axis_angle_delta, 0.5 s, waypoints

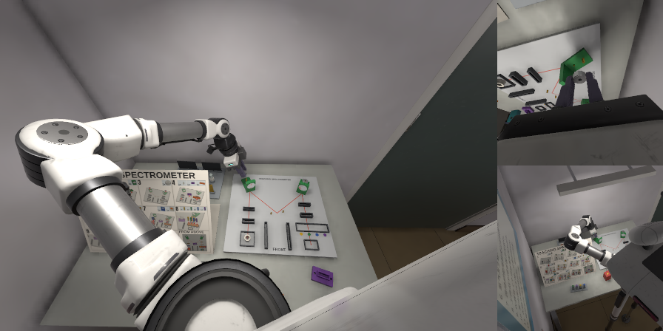R 693 -166 99, -14 -32 -94, 92 -39 -1, 23. Base. Head -20 48. Camera 244 -27 654, 63 -23 -74, -34 -94 0

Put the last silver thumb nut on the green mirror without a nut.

position: 0.4 -1.4 -3.3; rotation: -0.01 -0.08 1.00 4.1; gripper: 1.4
base: 0.0 0.0 0.0
head: -0.1 0.0
